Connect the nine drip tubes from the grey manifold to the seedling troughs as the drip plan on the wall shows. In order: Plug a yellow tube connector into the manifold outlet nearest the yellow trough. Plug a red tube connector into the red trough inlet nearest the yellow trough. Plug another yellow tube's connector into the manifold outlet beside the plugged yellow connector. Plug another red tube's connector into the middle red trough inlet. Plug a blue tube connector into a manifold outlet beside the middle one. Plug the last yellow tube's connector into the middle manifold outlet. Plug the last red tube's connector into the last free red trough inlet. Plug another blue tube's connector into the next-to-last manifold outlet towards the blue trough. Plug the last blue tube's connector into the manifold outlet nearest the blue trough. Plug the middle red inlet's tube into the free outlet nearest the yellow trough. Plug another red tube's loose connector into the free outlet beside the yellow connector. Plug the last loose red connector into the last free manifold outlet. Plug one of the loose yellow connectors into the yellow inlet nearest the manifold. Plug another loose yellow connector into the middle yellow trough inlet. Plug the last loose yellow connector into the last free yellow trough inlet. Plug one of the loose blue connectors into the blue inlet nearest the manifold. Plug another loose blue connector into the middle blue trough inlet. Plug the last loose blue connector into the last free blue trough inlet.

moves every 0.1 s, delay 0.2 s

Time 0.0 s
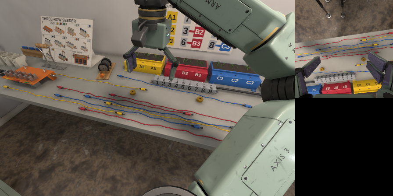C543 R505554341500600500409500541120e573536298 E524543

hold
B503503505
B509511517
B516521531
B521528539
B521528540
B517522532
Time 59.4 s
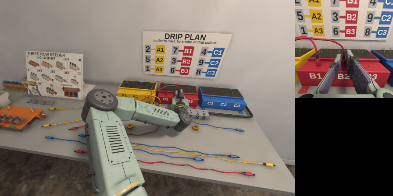C538 R550615413515506599599498485013e464568330 E509538

hold
hold
R499501495
R498501488
R497498480
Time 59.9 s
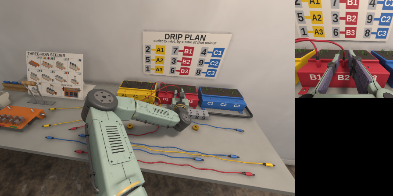C538 R550614413515505599599498485022e464568330 E509538

R496495472
R497490472e493488494
R499484477499500501500
R505478477494501501500
R513476470486502502500
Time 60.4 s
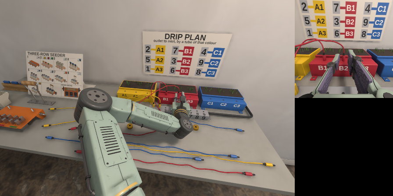C538 R549612402516505599599498484022e461566328 E509538

R521480461479502504500e499476492
R529486452475502505500e503495500
R531494449473497504500e521500512
R532499447473490504500e546493521
R530502446474483503500e562490524
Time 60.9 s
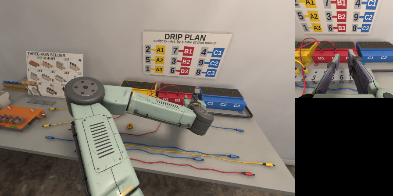C538 R559601381517538591598498483022e460554324 E509538

R528505444473478501500e568490520
R525506441473473498500e570494515
R520507442474469496500e559491507
R515507444475466493500e546494503
R510508449477464491500e528502503
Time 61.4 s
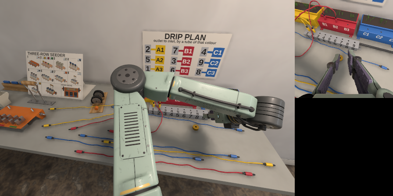C538 R573602351488577563598499520022e489550334 E509538

R503510455479463489500e510507503
R496510461482463487500e490512504
R488511468485463485500e471518504
R480512477488462483500e455522501
R474514486490463483500e441521495
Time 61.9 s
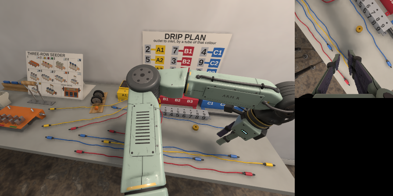C538 R575606328479595521570500571022e500551335 E509538

R469514495492467484500e434524489
R471515501495477487500e440525486
R477516504498488491500
R486512504499496496500
R494505503
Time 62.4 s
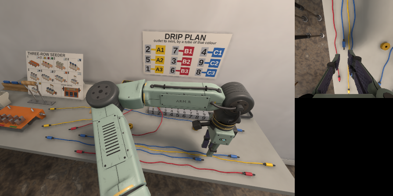C538 R561614321504600499517500599022e471562332 E509538

hold
hold
hold
hold
R490514498506500503500
R482527497512500505500
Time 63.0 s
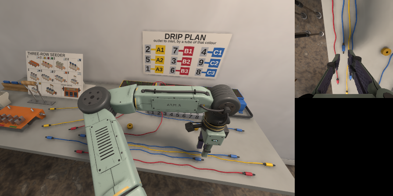C538 R558616322506600499515500599022e465566330 E509538

R486530498509500503500
R495524501503500501500e498504499
R500518502e501504501
R501511501
R500508500
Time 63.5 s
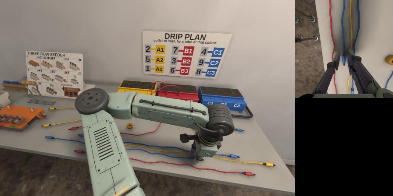C538 R553628321502600510515490598022e462567329 E509538

R500507501
R500505501
hold
R500502500500500500478
hold
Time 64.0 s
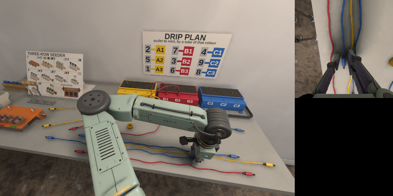C538 R553632322502599510516490598022e463569329 E509538

hold
hold
hold
hold
hold
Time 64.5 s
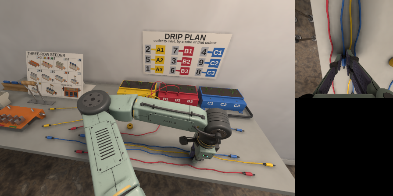C538 R553632322502599511515489598012e463569329 E509538

hold
R500489498
R500468497
R499464498
R499479499
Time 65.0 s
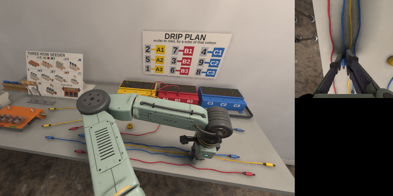C538 R553628322502599510516490598011e463568329 E509538

hold
hold
hold
R493493506500501501500
R484485514500501504500e489490492
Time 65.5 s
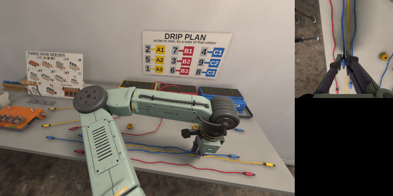C538 R553621321502599510516490598011e462564328 E509538

R474481525500502509500e489483490
R467481535502505515500
R466480543504510519500
R465478550506514522500
R468477553508518524500e511473497
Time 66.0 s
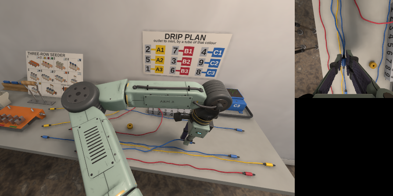C538 R543613331490599511521492597011e459559325 E509538

R471476556510521525500e513471496
R477475558513523525500e513472495
R482474559516525525500e510473493
R487473559520528525500
R494473556523529524500e498491494
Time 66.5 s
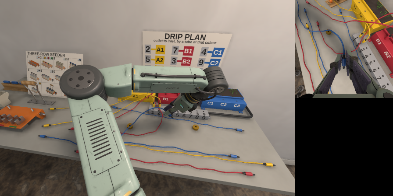C538 R526600363456581538559494581011e464545322 E509538

R503477549525531520500e487509497
R510482541526532517500e477520497
R519490528528533513500e471530497
R526502515527534509500e470535495
R528524499523531505500e475535496
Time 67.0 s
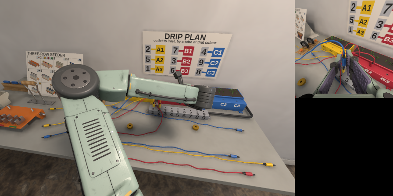C538 R524589388462542583591498542011e461544320 E509538

R527543488518527502500
R522553488513519501500
R514552495508510500500
R507541503504502499500
R503529508501499499500
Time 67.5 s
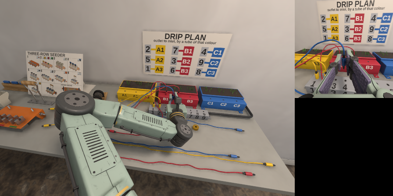C538 R537605388507503600600500493011e451563320 E509538

R501514506499499500500
hold
R500500500
hold
hold
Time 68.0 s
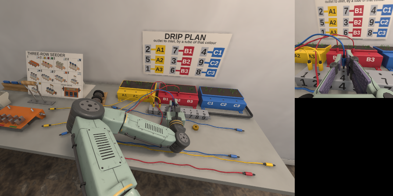C538 R538616391507501600600499493011e454573325 E509538

R500502500
R499504499501500499500
R499507499
R500508500
R500509500
R500508500499500500500
